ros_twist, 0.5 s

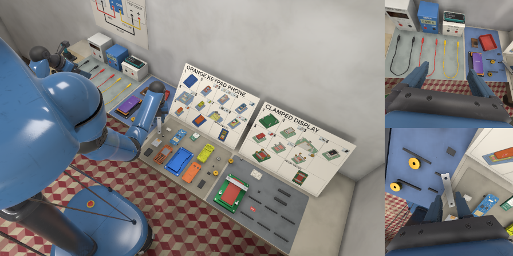R 534 -82 858, 0 0 -100, 62 -79 0, 33. L 452 329 1029, 64 -7 -77, -11 -99 0, 94. Base. Camera -91 -599 1879, 54 27 -80, 54 -84 8

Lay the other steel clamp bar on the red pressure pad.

right_twist: {linear: {x: -0.001, y: -0.001, z: -0.068}, angular: {x: 0.02, y: 0.01, z: 0.02}}
right_gripper: {position: 0.009}
left_twist: {linear: {x: 0.000, y: 0.000, z: 0.000}, angular: {x: 0.00, y: 0.00, z: 0.00}}
left_gripper: {position: 0.094}
cmd_vel: {linear: {x: 0.000, y: 0.000}, angular: {z: 0.000}}
